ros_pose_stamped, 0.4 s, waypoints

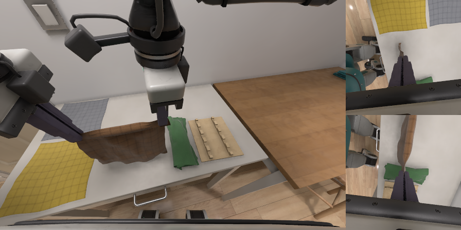R 342 29 1029, 12 4 -99, 97 23 12, 3. L 294 232 1028, 12 3 -99, 97 22 13, 3. Base. Head 0 48. Camera 149 0 1261, 67 0 -74, 0 -100 0
right_pose: {position: {x: 0.3424, y: 0.0287, z: 1.0285}, orientation: {x: 0.618, y: 0.784, z: 0.053, w: 0.032}}
right_gripper: {position: 0.0025}
left_pose: {position: {x: 0.2941, y: 0.2321, z: 1.0280}, orientation: {x: 0.621, y: 0.781, z: 0.050, w: 0.039}}
left_gripper: {position: 0.0025}
base: {forward: 0.0000, left: 0.0000, turn_left: 0.000}
head: {pan: 0.002, tilt: 0.839}

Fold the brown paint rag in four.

right_pose: {position: {x: 0.3225, y: 0.0457, z: 1.0441}, orientation: {x: 0.618, y: 0.783, z: 0.053, w: 0.041}}
right_gripper: {position: 0.0004}
left_pose: {position: {x: 0.2747, y: 0.2494, z: 1.0439}, orientation: {x: 0.621, y: 0.781, z: 0.055, w: 0.040}}
left_gripper: {position: 0.0001}
